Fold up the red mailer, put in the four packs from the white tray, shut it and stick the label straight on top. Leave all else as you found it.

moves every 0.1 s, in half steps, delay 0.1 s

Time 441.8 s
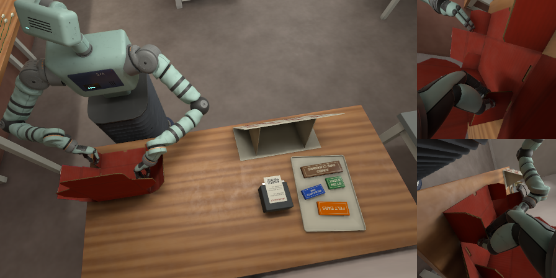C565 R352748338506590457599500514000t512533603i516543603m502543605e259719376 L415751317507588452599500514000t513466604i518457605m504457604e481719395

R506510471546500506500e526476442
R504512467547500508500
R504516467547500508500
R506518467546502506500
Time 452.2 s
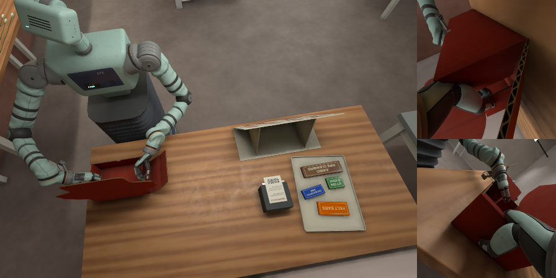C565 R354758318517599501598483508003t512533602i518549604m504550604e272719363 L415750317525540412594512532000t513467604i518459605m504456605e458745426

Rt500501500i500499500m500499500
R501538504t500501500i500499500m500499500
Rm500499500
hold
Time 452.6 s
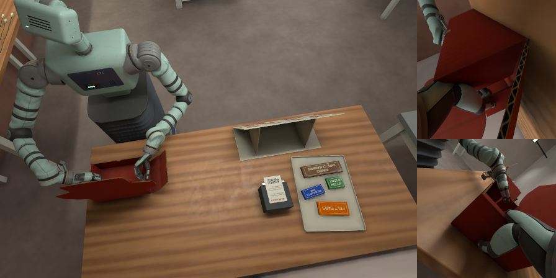C565 R354759318518598501598482508007t511531602i519549604m504551605e272720363 L415750317525540412594512533000t513467604i518459605m504456605e458745426

Rt501503499
Rm500499499
Rt501504499i500498499
R501532502
R501524502t502499501i499503501m499501501
R501512502i499501500m499500500
R501500502t502503500i499497500m500499500
R501494502t502510497i499492498m500496499
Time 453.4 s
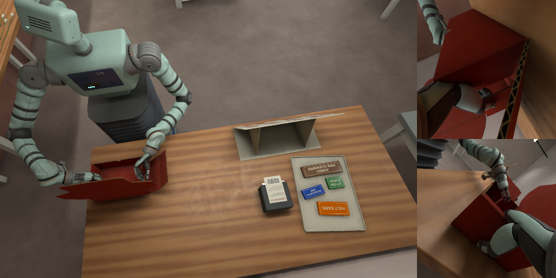C565 R354758318517599502598483508009t512530603i518551605m503552605e272719363 L415750317525540412594512532000t513467604i518459605m504456605e458745426

Rt503520492i499486495m500492497
Rt503523489i499484493m500491496
R501496504t503524488i499483492m500490495
hold
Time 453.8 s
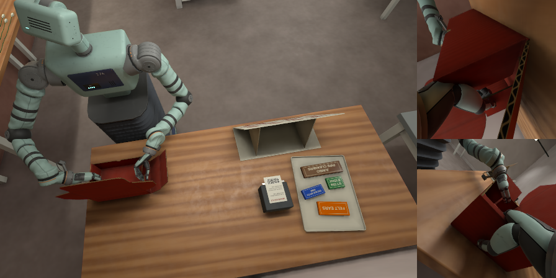C565 R354758318516599502598484508004t513532603i517549604m503550605e272719363 L415750317525540412594512532000t513467604i518459605m504456605e458745426

Rt504524488i501483492
R502502499
R502512499 Lt508471484i498516491
R501520502
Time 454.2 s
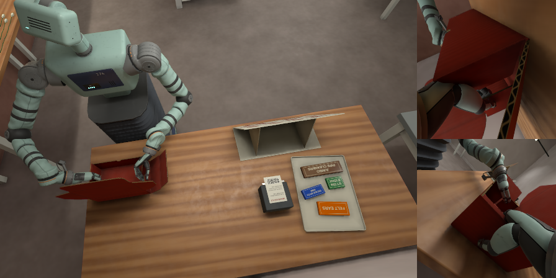C565 R354758318516599502598484508004t512533603i518548604m502550604e272719363 L415750317525540412594512532000t513467604i518459605m504456605e458745426

R501526502
R501530502
R501532502
R501534502
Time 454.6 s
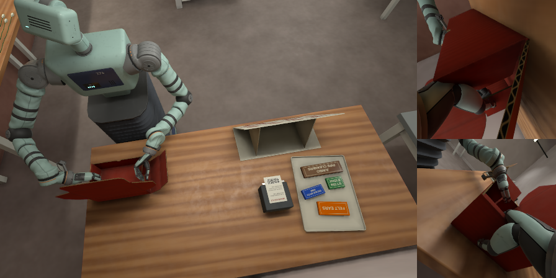C565 R354759318517599501598483508003t513533603i519548604m502549604e272719363 L415750317525540412594512532000t513467604i517458605m504456605e458745426

hold
R501536502t502514494i498491496m501495498
Rt500501500i500499500m500499500
Rt500499500i500501500m500501500
R501536502t500499500i501501500m500501500
R501538502
hold
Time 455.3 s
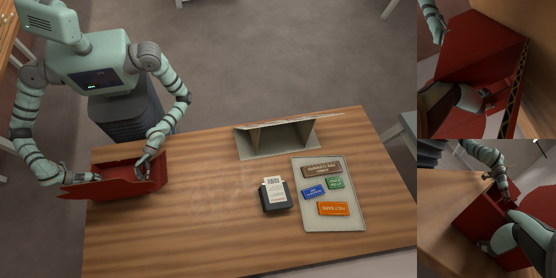C565 R354759318518598501598482508008t512530603i519550605m503551605e272720363 L415750317525540412594512532000t513467604i517458605m504456605e458745426

hold
R501528502
R501518502
R501506502m499500499
R501494502t501501500i498499500m501500500
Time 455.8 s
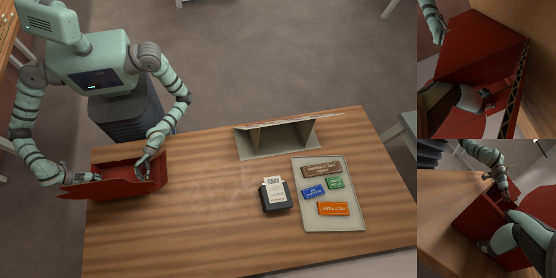C565 R354758318517598502598483508009t512530603i519550605m503552605e272720363 L415750317525540412594512532000t513467604i517458605m504456605e458745426

R501494502t502512496i498492497m501495498
Rt503522491i498485494m501491497
Rt503524488i499484492m501491496 Li499516492m500514491
Ri499484493m501491497
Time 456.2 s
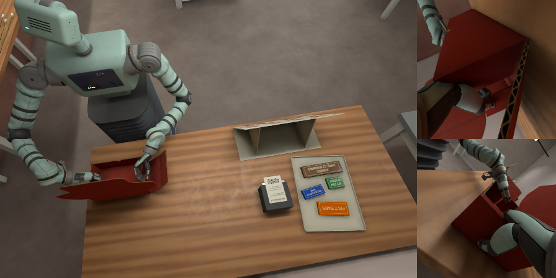C565 R354758318516599502598484508004t513532603i518549604m503550604e271719363 L415750317525540412594512532000t513467604i517458605m504456605e458745426

Rt503523489
Rt503523488m500491496
Rt502524488i494485493
R501500502
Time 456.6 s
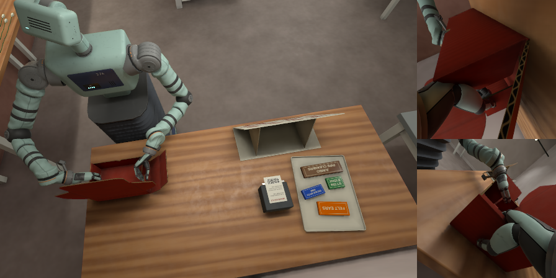C565 R354758318516599501598484508004t514532603i523547604m504549604e271719363 L415750317525540412594512532000t513467604i517458605m504456605e458745426

R501508502
R503518501
R502524499
R500530500
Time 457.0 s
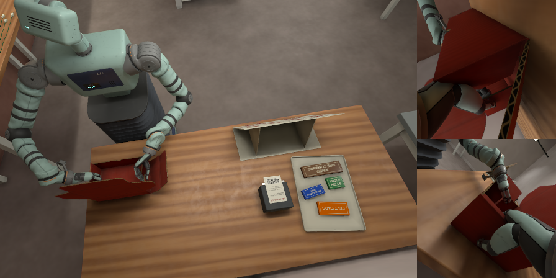C565 R354758318517599501598483508003t513532603i521548604m503549604e272719363 L415750317525540412594512532000t513467604i517458605m504456605e458745426

R502532499
R502534499
hold
R502536499t502518492i496488495m500494498
Rt501506498i498496499m500498500
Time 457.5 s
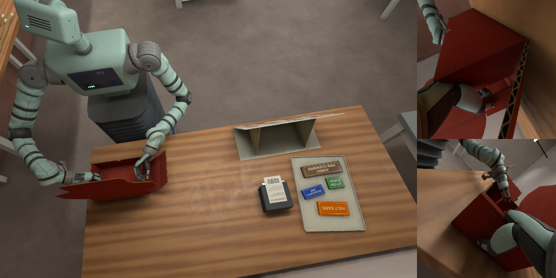C565 R354759318517599501598483508003t514533603i521548604m503549604e272719363 L415750317525540412594512532000t513467604i517458605m504456605e458745426

Rt500499500i501500500m500501500
R502536499t500499500i501501500m500501500
Ri501501500
hold
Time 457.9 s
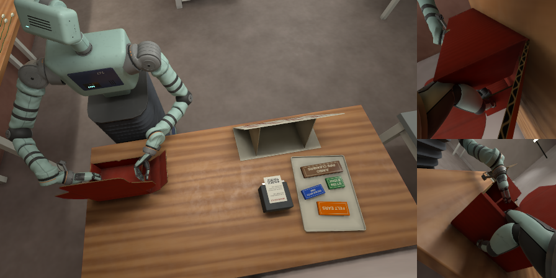C565 R354759318518598501598482508007t514530603i521549605m503551604e272720363 L415750317525540412594512532000t513467604i517458605m504456605e458745426

R500536500
hold
Rm500500499
Ri501499499
R501526502 Li499515492
R501516502500502506500t500501500i497498499m500501500
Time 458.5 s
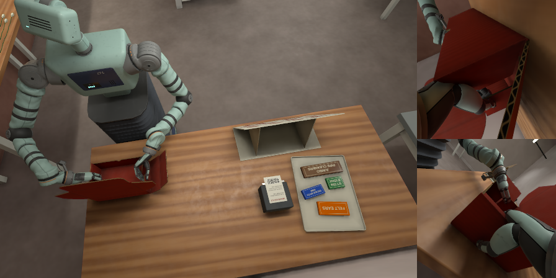C565 R354759318518598501598482508008t513530603i521550605m503551604e272720363 L415750317525540412594512532000t513467604i517458605m504456605e458745426

R501504502500502506500t501512496i495492497m500497499
R501494502500500506500t502522491i496485495m501493498
R502492499501500502500t503524488i498483493m501492497
R502494499499500496500i498483493m500492497
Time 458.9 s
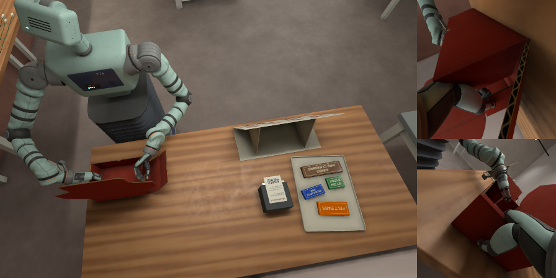C565 R353758318515599502599485507005t513533603i518549604m503551604e271719363 L415751317525541412594512532000t513467604i517458605m504456605e458745426

R501496502499500490500t503523488i497483492m500491497
R499496503500500487500i498482492
R498496501500502487500t505524488
R498496501501502489500
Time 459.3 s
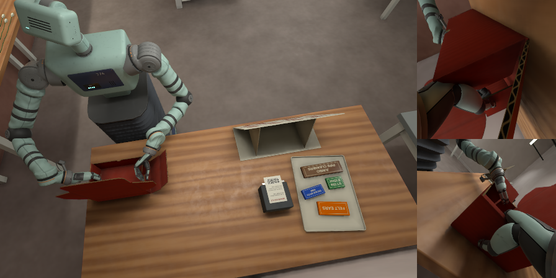C565 R354758318521598502597479507004t512532603i518548604m503550604e271720364 L415750317525540412594512532000t513467604i517458605m504456605e458745426

R498496501501500491500i495485493m500493496
hold
hold
hold
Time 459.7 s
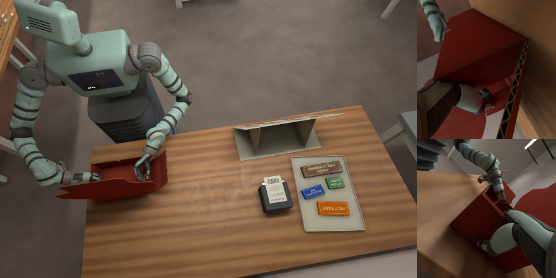C565 R354758318525597501597475506004t513531603i520547604m503549604e270721366 L415750317525540412594512532000t513467604i517458605m504456605e458745426

R500502500501498502500
R501508502501498508500
R501514502499500511500
R503522501500500513500
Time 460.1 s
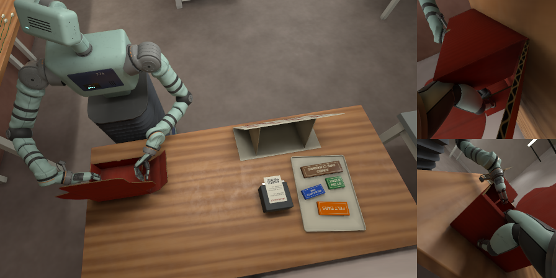C565 R354758318521598502597479507004t513532603i519547605m503549604e271720365 L415750317525540412594512532000t513467604i517458605m504456605e458745426

R503528501
R501532502i497483492
R501534502
hold
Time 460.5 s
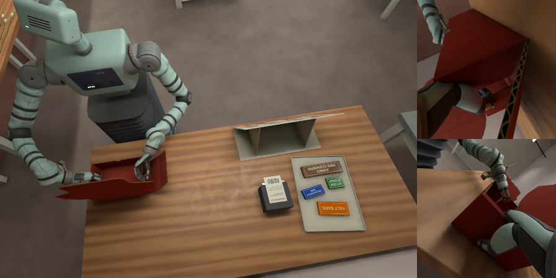C565 R353759318518598501598482507003t513533603i520548605m503550604e271719363 L415750317525540412594512532000t513467604i517458605m504456605e458745426

hold
R503538501t503519492i497487494m501494498
R503540501t502515493i497489495m501495498
R501542502t502513495i497491496m501496499
Rt502511496i498492497m500497499
R503544501t502510497i499493497
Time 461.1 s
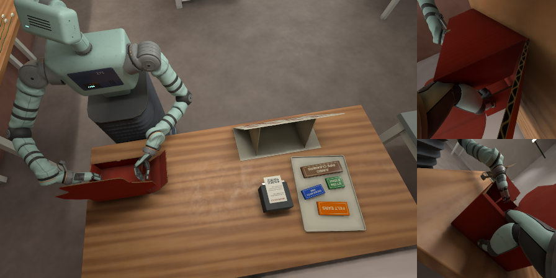C565 R353759318518598501598481507004t513532603i519548604m504550604e272720363 L415750317525540412594512532000t513467604i517458605m504456605e458745426

Rt501509497
Rt501508498i499494498m500498500
hold
Rt501507498 Li499514493
Ri499494498
hold
Li498512494
R501542502t502510497i500493498m500497499
R501530502t503519492i499487495m500494497
R503514501t504524488i499483492m500492496 Li499514493
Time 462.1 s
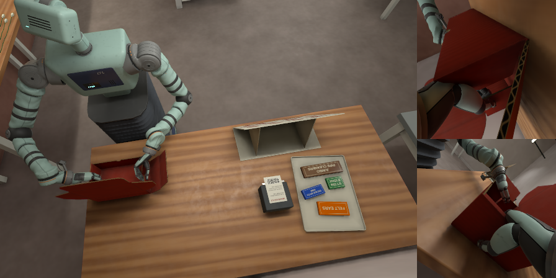C565 R353759318518598501598482507005t512532603i518549605m503550605e272720363 L415750317525540412594512533000t513467604i517458605m504456605e458745426

R503500501t504524488
R503490501500500506500t504524488i500482492m501491496
R504488501499500511500
R505490503497500516500
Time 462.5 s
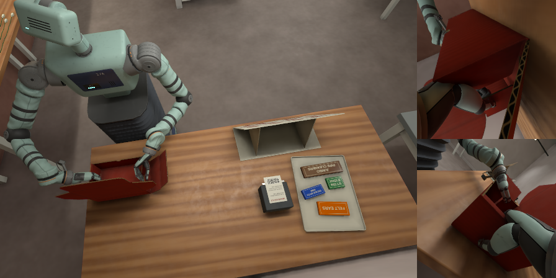C565 R353758318515599502599485507004t512533603i515549605m503550605e271718362 L415750317525541412594512532000t513467604i517458605m504456605e458745426

R505496503497500518500
R503500501497500518500
hold
hold
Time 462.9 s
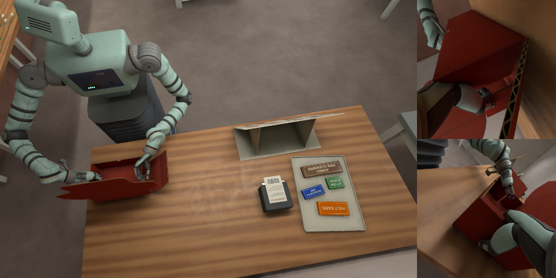C565 R354757318504600501600496507004t511533603i514548605m504550605e272715359 L415750317525540412594512532000t513467604i517458605m504456605e458745426

hold
R500506500
R500514500
R501516502
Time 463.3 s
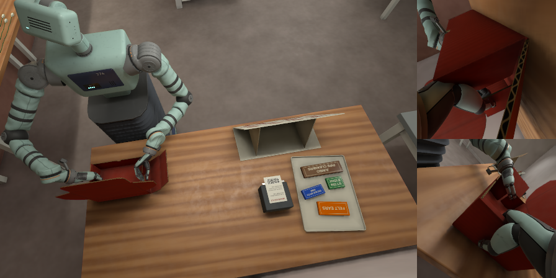C565 R354758318504600500600496507004t511532603i514548605m504549604e272715359 L415750317525540412594512532000t513467604i517458605m504456605e458745426

R499518503
R499524503t506525487i503482492
R499528503
R499528503
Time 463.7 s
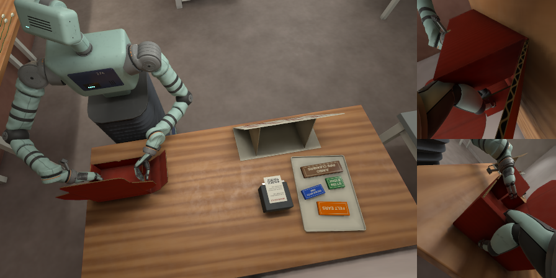C565 R354759318504600499600496507003t510532603i514547604m504549604e273716359 L415750317525540412594512532000t513467604i517458605m504456605e458745426

R499530503
hold
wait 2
R498516501t503513495i502491497m500496499
R498502501503500501500t500501500i500499500m500499500
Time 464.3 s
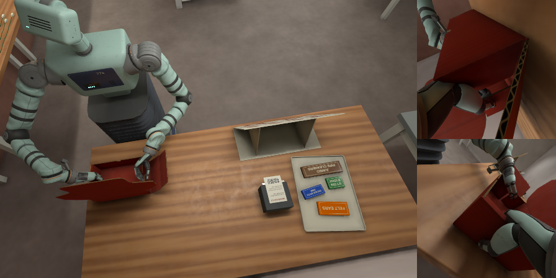C565 R354759318504600499600496507003t510532603i514547604m504549604e273716359 L415750317525540412594512533000t513467604i517458605m504456605e458745426

R498492501503500495500t500499500i499501500m500501500
R496482501503500489500i499499500m500500499
R497482503502500485500i500500499m500500499
R497488503501500483500t500499499i500500499m500500499
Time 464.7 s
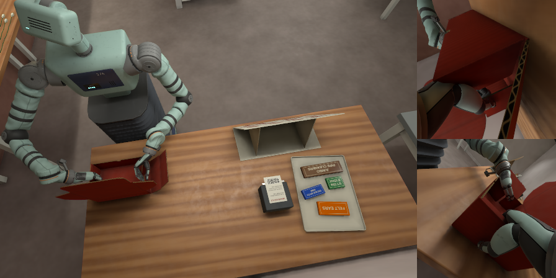C565 R354757318509600501599491507008t510530603i514550605m504551604e272716360 L415750317525541412594512532000t513467604i517458605m504456605e458745426

R498494501t501491500i500507499m500507500
Rt502490501i501510500m500510501
Ri502510500m500507501
Ri504507500m500501500
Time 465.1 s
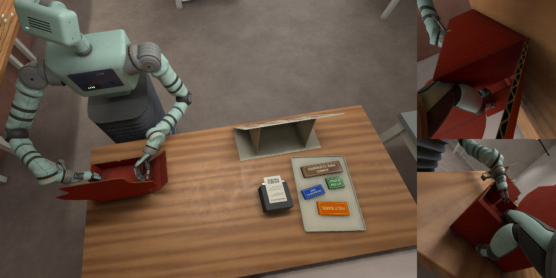C565 R354756318515599501599485507024t512522603i515558605m504559605e271717362 L415750317525540412594512532000t513467604i517458605m504456605e458745426

Rm500499501
Ri502499501
Ri500497501m500498500
hold
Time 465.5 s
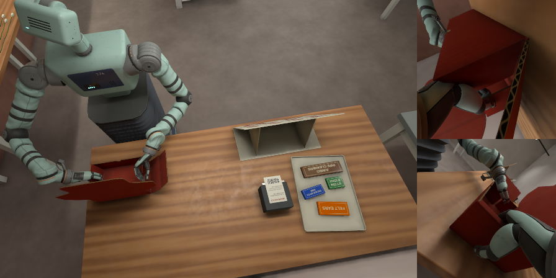C565 R354756318515599501599485507029t512520604i518562605m504560606e270717362 L415750317525540412594512532000t513467604i517458605m504456605e458745426

Rt501501500
R501502502500500506500t501503501i500495500
R503502501500500515500i500495500m500499500
R503502501499500517500t500503501i500499500
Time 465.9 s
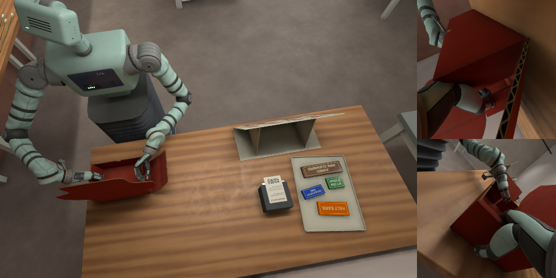C565 R354756318512599501599488507025t513521604i518558606m504560605e271717361 L415750317525540412594512532000t513467604i517458605m504456605e458745426

R502502499498500513500t500505500
R500502500498500507500t500505500
Rt500506500
Rt500505500
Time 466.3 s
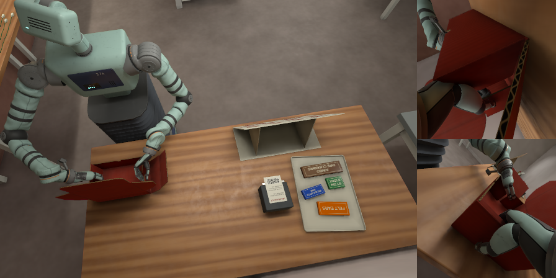C565 R354757318504600500600496507020t513526605i518558606m504559606e272714359 L415750317525540412594512532000t513467604i517458605m504456605e458745426

Rt500506500
Rt500506500
Rt500506500
Rt501511496i500492498m500495499
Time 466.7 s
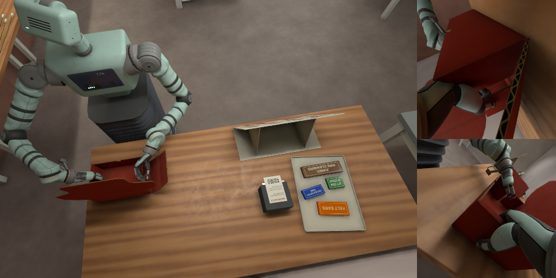C565 R354757318504600500600496507015t513531605i518558606m504560606e272714359 L415750317525540412594512532000t513467604i517458605m504456605e458745426

Rt502521490i499484495m500491497
Rt504529483i499479492m500489495
Ri499485494m500493497
Rt504526485i500485494m500493498
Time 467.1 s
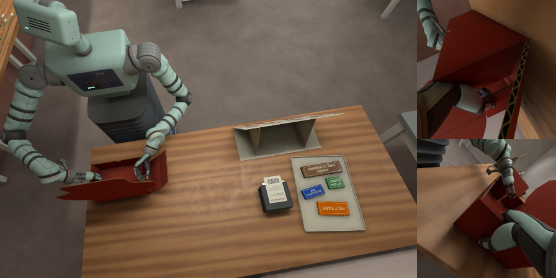C565 R353757318504600500600496507004t512536603i517552604m504554604e272714359 L415751317525540412594512532000t513467604i517458605m504456605e458745426

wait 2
R505504503
R506512505
R506518505
R505526503
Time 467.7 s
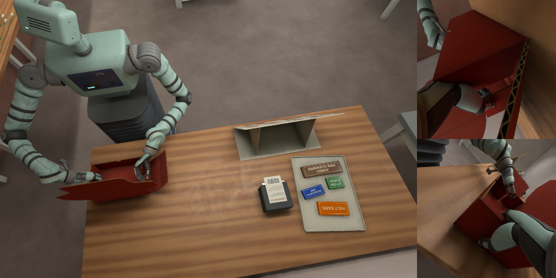C565 R353758318504600500600496507004t512536603i518551604m504553604e272715359 L415750317525540412594512532000t513467604i517458605m504456605e458745426

R505532503503500501500
R505538503
R503540503e512526511
R503540503
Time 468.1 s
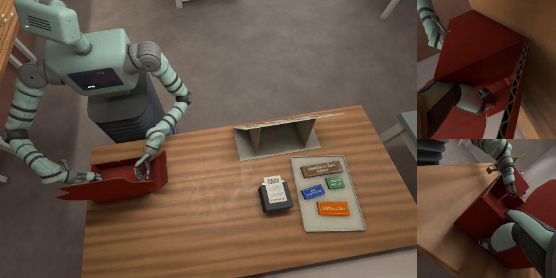C565 R353759318504600500600496507004t512535604i518550603m504552603e273715359 L415750317525540412594512533000t513467604i517458605m504456605e458745426

R501500497500500500500 L501500496500500500500
hold
R503504497
hold
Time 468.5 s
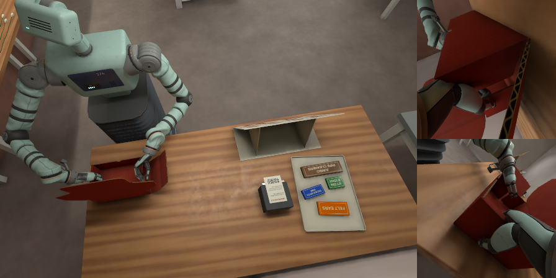C565 R354759317503600499600497507004t512534604i518550603m504552604e273716359 L415751316525542413594512532000t513467604i517458605m504456605e458745425

hold
R501502502 Lt507471484i499515493
R499498503503500497500
R497496505505500494500
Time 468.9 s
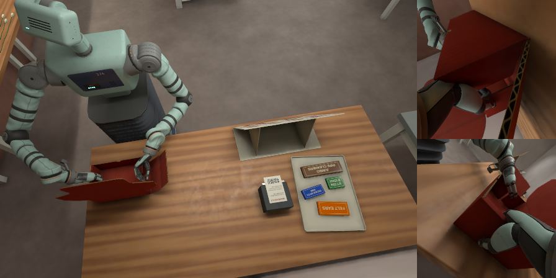C565 R354759318503600500600497507004t512534604i518550603m504552604e273716359 L415750316525541412594512532000t513467604i518458605m504456605e458745425

R495496504 Li498512494
R495496504
L501502502i497510495
Li496507497
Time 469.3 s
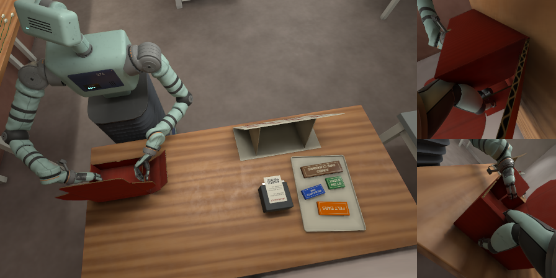C565 R353759318504600501600495507004t512534604i518550603m503552604e272716359 L415750316525541412594512532000t513467604i521458605m504456605e458745426

Li497509496
Lt507472485i498514494
hold
Li497512495
R498498501
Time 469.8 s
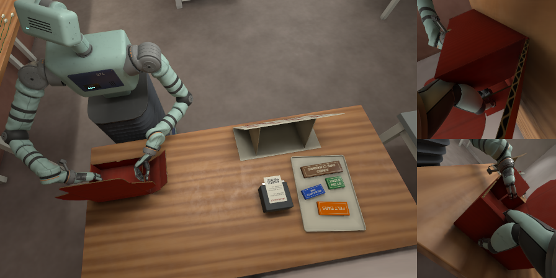C565 R353759318504600501600496507004t512534604i518550604m503552604e272716360 L415750316525541412594512532000t513466604i520458605m504455605e458745426

R498504501
R499512503 Li499515492
R497518503 Li499516492
R496524501
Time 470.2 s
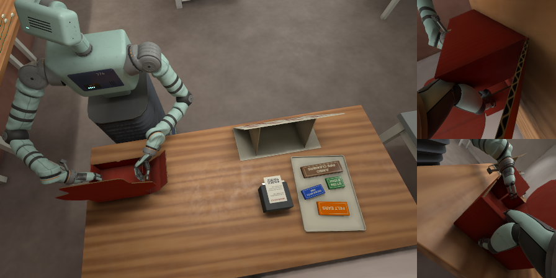C565 R353759318505600500600495507004t512534604i518550603m504552604e272716360 L415750316525541412594512532000t513466604i517458605m504455605e458745426

R496528501 Li499514493
R496530501 Li498512494
hold
Li500517492
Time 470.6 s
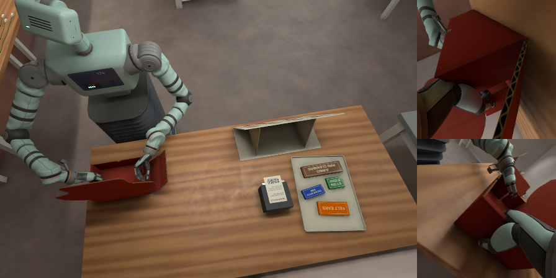C565 R353759318504600500600496507004t512534604i518549603m504551603e273716360 L415751317525541412594512533000t512466604i515457605m504455605e458745425

Li501519490
Li500518491
Rt504525487i499489496m500496498 Li499515493
R496532501t503521491i499492498m500498500 Li499513494
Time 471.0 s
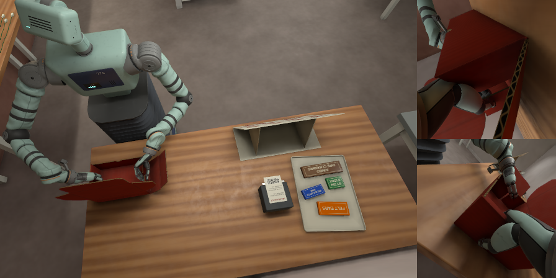C565 R353759318504600500600496507004t512534604i518549603m504551603e273716359 L416750317525541412594512532000t513467604i518458605m504455605e458745425

R496536501t503517493i499495499m500499500
R496540501t503515494i499496499m500501500 Li499515493
R496542501t502513495i499497499m500501500 Li501518490
R499500496500500500500t502513496i500498500 L499500496500500500500
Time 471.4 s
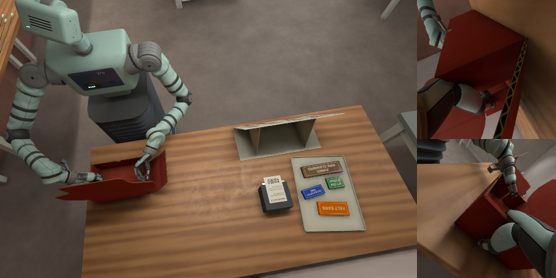C565 R353760318504600500600496507005t512533604i518549604m503552603e273717360 L416750317525541412594512533000t513467604i516457605m504455605e458745425

Li499515492
Rt502512496i500496499 Li499513493
hold
hold
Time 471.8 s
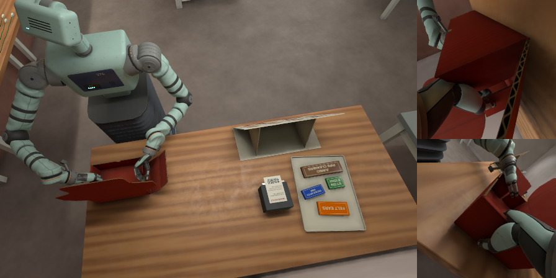C565 R353760317503600499600497507006t512534604i518551604m503553604e273716359 L415750316525542413594512532000t513467604i518458605m504456605e458745425

Rt502511496i499497499
Rt501510496 Lt507473486i499513494m501514492
R499506503t502518492i499492497m500497499 Lt503486495i500507498m500507497
R499512503t504527486i500486494m500494498 Lt500501500i501500500m501500500
R499514503t505528485i500485493 Li500499500m501499500
Rt505528485 Lt500501500i500498500m500498500
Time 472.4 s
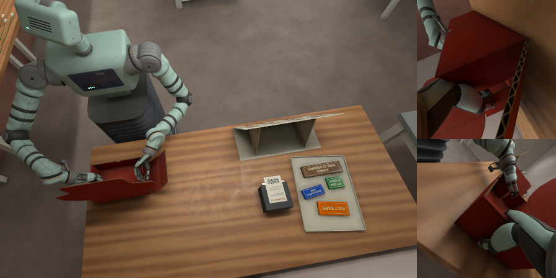C565 R353760317503600499600497507005t512534604i517550604m503552603e273716359 L415750316525542413594512532000t513468605i518457605m503455606e458745425

Ri499487494 L501486502500500500500t501501499i500498499m500498499
L499466504t501500499i500499499m500499499
Rt505528485 L503438510509504508500t501505500i499494500m500495500
R501512502 L512410517520508517500t500511500i500488501m500489500
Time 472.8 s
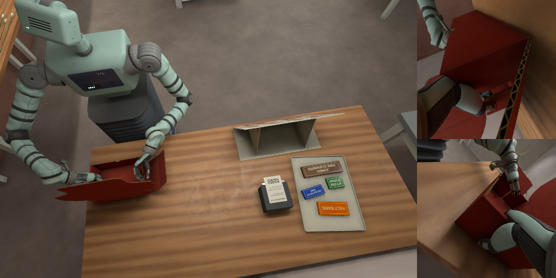C565 R353760317503600499600497507004t512534604i518550604m503552604e273716359 L415747317525542413594512532003t513470604i518455604m504453605e459745425

L519416521530512522500t500515500i500483501m500487500
L525442519538516528500t500517500i500481500m500486500
L528460516541518531500t500518500i500481500m500484500e582430468
L528466516542518533500t500515500i500484500m500483500e572430475
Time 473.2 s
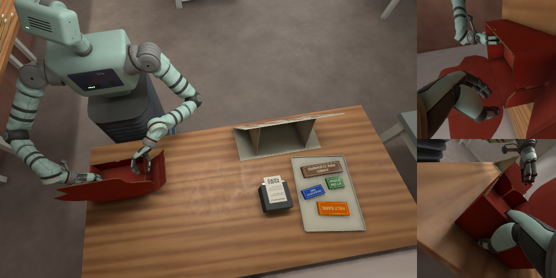C565 R353760317504600499600496507004t512534604i518550604m503552604e273716359 L419732321509563423594520528033t513484604i518438605m504439605e474735416

L528468516544518532500e563430480
L530470514544516532500
L531472513544516532500
L531472513544518532500m500499500
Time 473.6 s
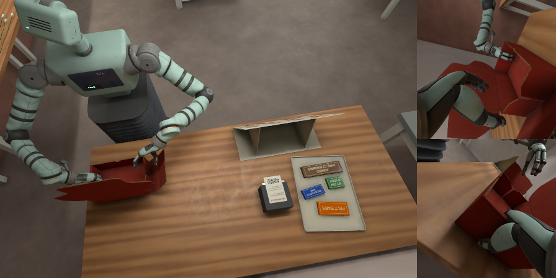C565 R353760317504600499600496507004t512534604i518550604m503552604e273716360 L424726326483584448591534525063t513498604i518423605m504423605e488720411

L545474515542518533500
L567476519539516532500
L591482522530512522500
L607490521516506512500
